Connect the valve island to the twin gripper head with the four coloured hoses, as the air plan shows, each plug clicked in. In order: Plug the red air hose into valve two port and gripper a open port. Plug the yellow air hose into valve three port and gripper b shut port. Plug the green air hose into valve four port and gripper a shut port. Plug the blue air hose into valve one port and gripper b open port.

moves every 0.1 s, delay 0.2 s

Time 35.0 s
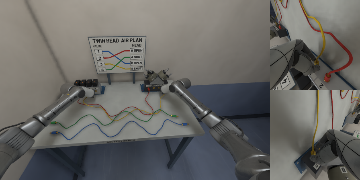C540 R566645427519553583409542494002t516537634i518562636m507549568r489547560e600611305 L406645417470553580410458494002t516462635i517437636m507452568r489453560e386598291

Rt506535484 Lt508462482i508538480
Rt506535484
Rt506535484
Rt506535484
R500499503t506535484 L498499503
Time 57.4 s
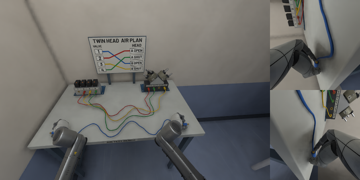C540 R580654346581559507492500600011t515531634i516571635m507547580r489544571e581647246 L376654336419558496505500400011t515469634i516430635m507453580r489456571e416647231

Rt500503500i500497500 Lt500497500i500504500
Rt501504500i501495500 Lt501496500i501505500
Rt501505500 Lt501495500i501506500
Rt501505500i501494500 Lt501495500i501507499
R500501499499500500500t501505500i501494500 Lt501495500i501508499
Rt501506500i501493500 Lt501495500i501507500
Rt501504499i501492499 Lt501494498i501506498
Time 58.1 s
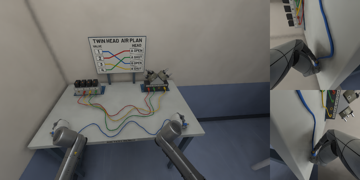C539 R580654347581559507492500600005t516535635i517567636m507547580r489544571e581647246 L376654336419558496505500400005t516465635i517434636m507453580r489456571e416647231

Rt501512496i502485495m500500499r500500499 L500502499t502480493i503519492m500500497r500500498
Rt503525490i505473488m500500497r500500497 Lt504468486i506531484r500500497
Rt505536483i508463480m500500496 Lt504464483i507534482m500500496r500500497
R500498500t504536483r500500497 L500498501t504464483i507534482m500500497r500500497
R499492503t504536483m500500497r500500497 L501492503t504465483m500500497r500500497
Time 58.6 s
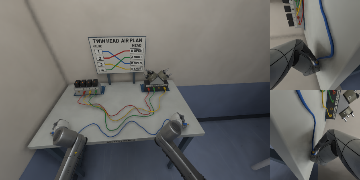C539 R580654347581558507492500600001t517538634i517564636m507547577r489544568e581647247 L376654336419558496505500400001t516463634i517437635m507453577r489456568e416647231

R495484511497497501500t504534484i507466482m500500497r500500497 L501485509499504498500t504467485i507532483m500500497r500500497
R490480521493492502500t503526489i505473488m500500497r500501497 L502481518498511497500t503475490i505525489m500500497r500499497
R486480532489488503500t502519493i504480492m500500497r500501497 L503480527496517495500t501482494i503519493m500500497r500499497
R483482540484483502500t502523491i504476490m500500497r500501497e500488554 L503483532493523494500t502478492i504522491m500500497r500499497
R481486543483479500500t503526489i504473488m500500497r500501497e504484556 L503486535491527494500t503475490i505526489m500500497r500499497
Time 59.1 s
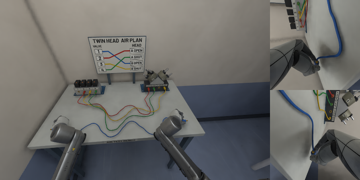C539 R576647356578561509481510598001t516538634i518564636m507547573r489545564e580645259 L377647344422562506490496401002t516463634i517437636m507453572r489455563e411645238

R482489542485476498500t503530487i502470485m500500497 L503489536490528496500t503471487i506529486m500500497
R483491539487474496500t504533485i502466482m500501498r500501498 L503490535490529498500t503468486i506532484m500499498r500499499
R484493536491472495500t505536483i506464481m500501498r500501499 L503491535491529500500t504465483i507535481m500499498
R486496533495470495500t505536483m500501499 L503494534493529503500t504465483
R488497530498469495500t505536483 L503495534494530505500t504465483
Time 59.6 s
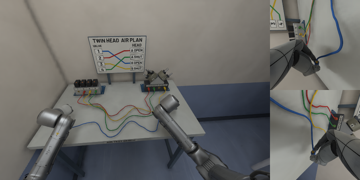C540 R566641379575561527443537573001t517538634i518563636m507548568r489546560e585636283 L380642364434568531442480421002t516462634i518437636m507452568r489454560e390632251

R489498528500469496500t505536483 L503496533496530507500t504466484
R490499527501468497500t505536483 L502497533499529508500t504466484
R492501527502468499500t505536482 L501499533501529508500t504466484
R493501527503468500500t505536482 L501500533503530508500t504466484
R493501527502470501500t505536483 L501501532504528507500t504466484
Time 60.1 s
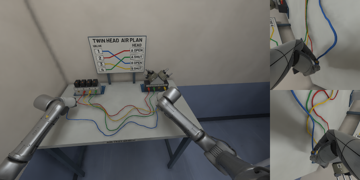C540 R560640395556556561418544535001t516538634i517563636m507548568r489547560e598625290 L382641383446562557416466458001t516462634i518437636m507452567r489454560e376615263

R494503526502473502500t505535483 L500502531504523505500t504466484
R495503523502480502500t505536483e508481515 L500504527503517503500t504466484
R497504518501489502500t505536483 L500505519502510501500t504466484
R498504512500495501500t505536483 L500503512t504466484
R499501504500498501500t505536483 L500501504501501500500t504467485i506534483
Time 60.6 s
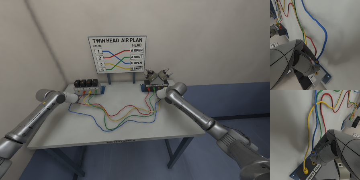C540 R554642411521553582410543496001t517538634i517563636m507548568r489547560e605615297 L383643401470554579410458494001t516462634i518437636m507452567r489454560e375605275

Rt505533485i507466483 Lt503474490i505527488m500499499r500499499
Rt504526489i505473488m500501499 Lt502482494i503519493
Rt503518494i503481493r500501499 Lt501483494i503518493
Rt503517494i503482493 Lt502482494
Lt502482494m500501501
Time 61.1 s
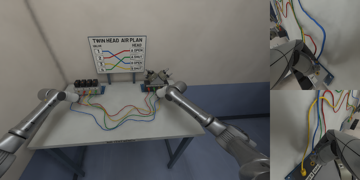C540 R554643413520554582410542494002t516538634i517564636m507549567r489547560e605614298 L384643403470553579409458494003t516463634i517437636m507451567r489453559e376604276

R500500499t503518494r500499501 Lt502482494r500501501
Lt502482494
Lt502482494
Lt502482494
Lt502482494
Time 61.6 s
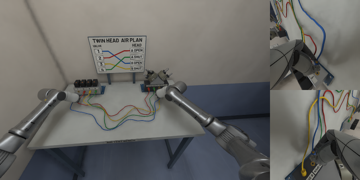C540 R554643413520554582410542494003t516537634i517564636m507549567r489546560e605614298 L384643403470553579409458494002t516463634i517437636m507452568r489454560e376604276

Lt502482494
Lt502482494
Lt502482494
Lt502482494
R500499500 L500499500t502482494
R501500505 L499500505t502482494
R501501512 L498502511t502482494
R500501517 L497503516499500500500t502482494
R500501519 L498502518t502480493i504520492
R500500514501500500500t504522492i504479492m500499501 L499500514t502477491i504524490
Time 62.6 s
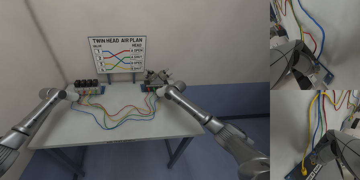C540 R554644418520554582410542494003t516537634i517564636m507549567r489546560e603612302 L383644408470553579409458494002t516463634i517437636m507452568r489454560e379602281

R500499509t504525490i505475490 L500499508t503473489i505527488
R499498505t504524491i504477490 L500498504t502475491i499526489
R499498503t503518494i503482493m500500499 L500498503t502483495i496518493m500499499r500499499
R499499503t503518494 L500499504t502483495
R500499504t503518494 L500499504t502482494
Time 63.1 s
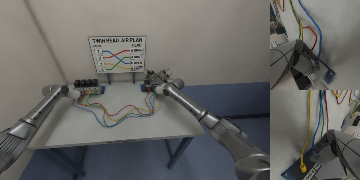C540 R554644424520553582410542494002t516538634i517564636m507548568r489546560e600611306 L382645413470554579409458495002t516462634i519436636m507451567r489453560e382599287

R500499504t503518494 L500499503t502482494m500500501
R500498504t503520493i503480493m500500501 L500499503t502478492i502523490r500501501
Rt503523491i504477491 Lt503475490i503527488
Rt504527489i505473488 Lt503471488i504530486
Rt504530487i506470486 L500499502t504468486i506532484
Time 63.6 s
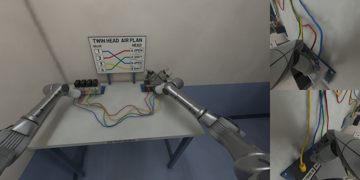C540 R554644426520553582410542494002t516538634i517564636m507548568r489546560e599610307 L382645415470554579409458495002t516462634i517437636m507451568r489454560e384598290

Rt505532485i507467483 Lt504465484i507535482
Rt505536483i507464481 L500499501t505464482i507537480
Rt505535483 Lt505464482
Rt505535483 Lt504464483
R500499504t505535483 L500499503t504464483
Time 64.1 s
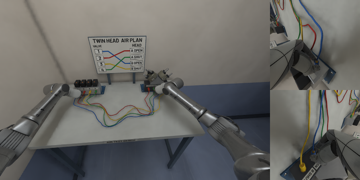C540 R554644426520553582410542494001t517539634i517563636m507549568r489546560e599610307 L382645415470554579409458495002t517462634i517437636m507451568r489454560e384598290

R500499507t505535483 L499499506t504464483
R501499508t505535483 L499499508t504464483
R501498508t505535483 L499499507t504464482
R500499510t505535483 L499499509t504464483
R500499511t505535483 L499499510t504464483
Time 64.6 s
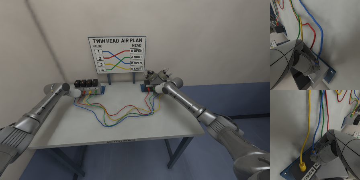C539 R554644428520553582410542494001t517539634i517564636m507549568r489546560e598609310 L382645417470554579409458495001t517461634i517437636m507451568r489454560e386597293

R500499512t504535483 L499499511t504464483
R500499512t504535483 L498499511t504464483
R500499510t504535483 L499499509t504464483
Rt504535483 Lt504464483
R500499506t504535483 L500499505501500501500t504464483
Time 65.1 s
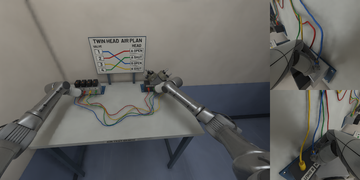C539 R554645430520554582410542494001t517539634i518564636m507549568r489546560e596609312 L381645420470554579409458495001t517461634i518437636m507451568r489454560e387595297

R499499501t504535483 L501499501t504464483
R499499497t504535483 L501499497t505464483
R500498495t505535483i507464481 L502499494t505464482
R500498495t504536483 L502499494t505463482
Rt504536483 Lt504463483
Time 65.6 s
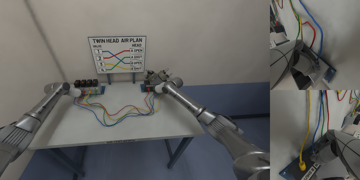C540 R554645427520553582410542494001t517538634i517563636m507549568r489546560e598609308 L382645416470554579410457495002t516462634i517437636m507451568r489454560e385597291

Rt504536483 Lt504463483
Rt504536483 Lt504463482
R500498498t504536483 L501497497t505462482i507536481 B500500500
Rt504536483 Lt505462482
Rt504536483 L501498497t505463482
Rt504536483 Lt505463482
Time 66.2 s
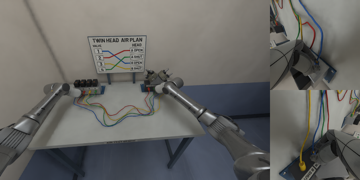C540 R554644427520553583410542494001t517538634i517563636m507549568r489546560e598609307 L382644416470553579410457495002t516462634i517437636m507451568r489454560e385597290

Rt504536483 L501498498t505463482
Rt504536483 Lt505463482
Rt504536483 Lt505463482
Rt504536483 Lt505463482
Rt504534484i507466482 Lt504465484i506535482
Rt501517494i503482494 Lt502482494i503518494
Rt500499500i500499500 Lt500501500i499500500
Ri500501500 Li499500500
Li500500499
Rt500500499i500500499 Lt500500499i500500499
R500499499i500501499 Li500499499
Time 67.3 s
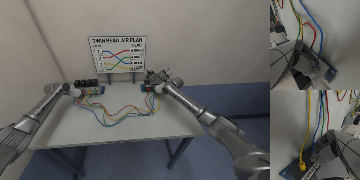C540 R554644427520553583410542494005t516536634i517565636m507549568r489546560e598609308 L382644416470554579410457495005t516465635i517435636m507451568r489454560e385597290

Rt499496499i499504499m500500501r500499501 Lt499504500i499495500m500501501r500501501
Rt499492500i499508499m500498504r500498505 Lt499507500i499491500m500502504r500502505
Ri500506500m500499504r500499506 Li499491500m499502508r500503507
Rt500497501m499499507r500499506 Lt500503500i499493499m499500505r500502507
Ri500500501m499500505r500499506 Li499495499m500500503r500500505
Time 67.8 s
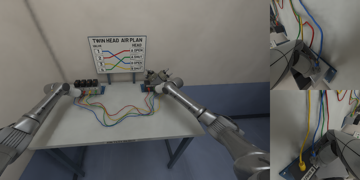C540 R554644427520553583410542494013t515530634i516571635m507547571r489545563e598609308 L382644416470553579410457495013t515470634i517430636m507453571r489456564e385597291

Rm500500503 L501499498t500499500m500500502r500500503
R501496495m500500502 L501497494m500500502r500500502
R501492489m500500502r500500501 L502494488i499497501m500500502
R502486481m500500502 L503487480i500498501m500500502
R502480475m500500502 L503480474i500500501m500500502
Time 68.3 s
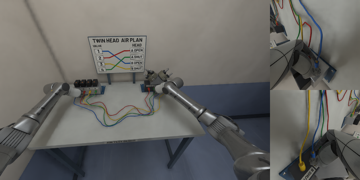C540 R554643425520553582410542494015t515529635i516573636m507547577r489544571e600609306 L382643414470554579410457495016t515471634i516425635m507453577r489457571e383598288

R503475467m500500503 L502474467i500503500m500500502
R503471461 L502471461i500504500m500500502
R503472461m500501501 L503472461
R502476465e516498486 L503475465
R502482473e510499490 L502482473
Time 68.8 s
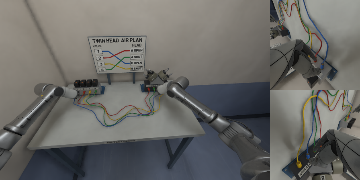C540 R555631409520553583410542495015t515529635i516572636m507546580r489544571e612609297 L383632399470553579410457494015t515471634i516426636m507453579r489457571e369601272

R502488482 L501488482i500501500
R501493491 L500493490
hold
hold
hold
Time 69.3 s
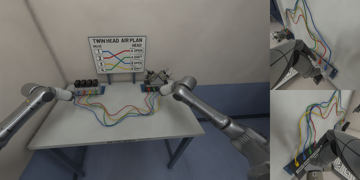C540 R556624399520553583410542494015t515529635i516572636m507547580r489544571e616609293 L384625388470553579410457494014t515471634i516427636m507453580r489457571e364600265

hold
hold
hold
R501498498
hold
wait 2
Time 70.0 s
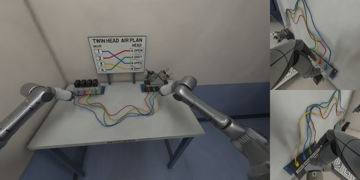C540 R556624399520553583410542494015t515529635i516572636m507547580r489544571e616608293 L384625388470554579410457495014t515471634i516427636m507453580r489457571e364600265

hold
hold
hold
hold
hold
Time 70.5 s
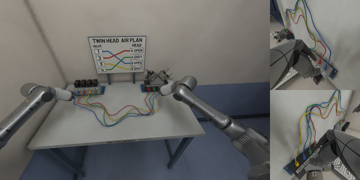C540 R556624399520553583410542494015t515529635i516572636m507547580r489544571e616608293 L384625388470554579410457495014t515471634i516427636m507453580r489457571e364600265

hold
hold
hold
hold
hold
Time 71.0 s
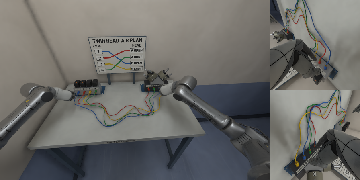C540 R556624399520553583410542494015t515529635i516572636m507547580r489544571e616608293 L384625388470554579410457495014t515471634i516427636m507453580r489457571e364600265

done
